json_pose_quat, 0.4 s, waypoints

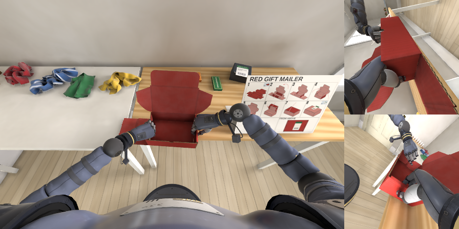R 411 -119 855, 3 19 -98, 7 98 19, 0, tips 17 39 123, 16 58 124, 7 47 63, -10 43 56, -22 41 51. L 466 112 849, 88 -5 -47, 2 100 -7, 0, tips 13 -40 124, 17 -51 125, 6 -45 62, -10 -43 56, -22 -42 51. Base. Head 0 55. Camera 121 0 1431, 58 0 -82, 0 -100 0
{"right": {"position": [0.411, -0.119, 0.855], "rotation": [0.011, 0.034, 0.995, 0.095], "gripper": 0.000, "thumb": [0.017, 0.039, 0.123], "index": [0.016, 0.058, 0.124], "middle": [0.007, 0.047, 0.063], "ring": [-0.010, 0.043, 0.056], "little": [-0.022, 0.041, 0.051]}, "left": {"position": [0.466, 0.112, 0.849], "rotation": [0.513, -0.006, 0.858, -0.035], "gripper": 0.000, "thumb": [0.013, -0.040, 0.124], "index": [0.017, -0.051, 0.125], "middle": [0.006, -0.045, 0.062], "ring": [-0.010, -0.043, 0.056], "little": [-0.022, -0.042, 0.051]}, "base": [0.000, 0.000, 0.000], "head": [0.000, 0.959]}

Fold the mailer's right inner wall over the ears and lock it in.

{"right": {"position": [0.411, -0.118, 0.834], "rotation": [0.006, 0.037, 0.995, 0.096], "thumb": [0.018, 0.055, 0.116], "index": [0.019, 0.044, 0.118], "middle": [0.007, 0.045, 0.063]}, "left": {"position": [0.467, 0.112, 0.848], "rotation": [0.515, -0.006, 0.857, -0.034], "thumb": [0.022, -0.079, 0.101], "index": [0.026, -0.012, 0.100], "little": [-0.021, -0.041, 0.051]}, "head": [-0.001, 0.959]}
